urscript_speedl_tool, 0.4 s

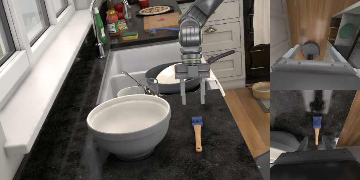R 111 548 1135, -9 93 -36, 100 8 -5, 49. L 604 417 1075, 0 100 0, -100 0 1, 110. Camera 641, -6 39 92, 99 15 0

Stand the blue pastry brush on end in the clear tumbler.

speedl(in_tool([-0.013, 0.013, 0.017, -0.10, -0.08, 0.20]), a=5) # right
rq_move(134) # right
speedl(in_tool([0.000, 0.000, 0.000, 0.00, 0.00, 0.00]), a=5) # left
rq_move(0) # left
